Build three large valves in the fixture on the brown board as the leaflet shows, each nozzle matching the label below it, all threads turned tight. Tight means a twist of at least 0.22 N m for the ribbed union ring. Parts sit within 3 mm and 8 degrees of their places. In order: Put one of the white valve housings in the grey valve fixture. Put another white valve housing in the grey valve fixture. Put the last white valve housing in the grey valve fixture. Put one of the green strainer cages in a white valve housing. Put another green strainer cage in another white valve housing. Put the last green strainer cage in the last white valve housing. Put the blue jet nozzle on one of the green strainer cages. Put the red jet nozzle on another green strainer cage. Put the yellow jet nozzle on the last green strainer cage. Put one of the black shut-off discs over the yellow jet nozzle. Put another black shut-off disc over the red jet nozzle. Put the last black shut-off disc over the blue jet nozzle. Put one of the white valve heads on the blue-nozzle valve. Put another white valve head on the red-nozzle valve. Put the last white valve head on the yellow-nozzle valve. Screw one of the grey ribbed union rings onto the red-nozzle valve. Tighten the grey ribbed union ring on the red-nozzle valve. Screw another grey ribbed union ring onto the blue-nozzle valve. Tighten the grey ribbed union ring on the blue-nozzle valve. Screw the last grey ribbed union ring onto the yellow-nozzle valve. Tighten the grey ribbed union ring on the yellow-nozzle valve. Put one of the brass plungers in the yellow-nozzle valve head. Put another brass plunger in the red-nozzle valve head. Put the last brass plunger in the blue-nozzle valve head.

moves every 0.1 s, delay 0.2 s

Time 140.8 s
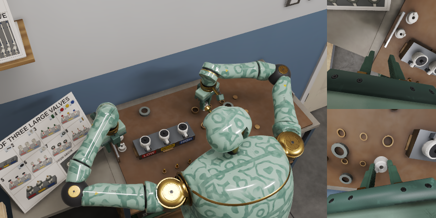C551 R549813507501600500427500432029e621762509 L453806449500600500581500558034e430772383

R468498466500518500500
R471499470499516500500
R475500475499513501500
R482500481500510501500
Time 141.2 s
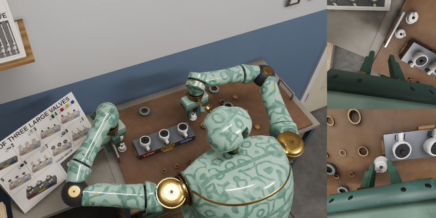C551 R535812493501600500412501453029e605762508 L453806449500600500581500558034e430772383

R489500488500507500500
R495500494
hold
R500500499
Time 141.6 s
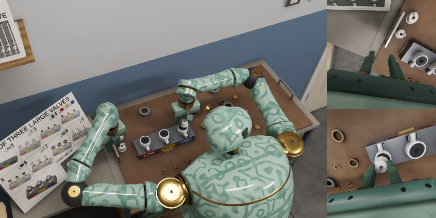C551 R526812485500600500405500468029e595763506 L453806449500600500581500558034e430772383

hold
hold
R500503501
R500506501501500501500
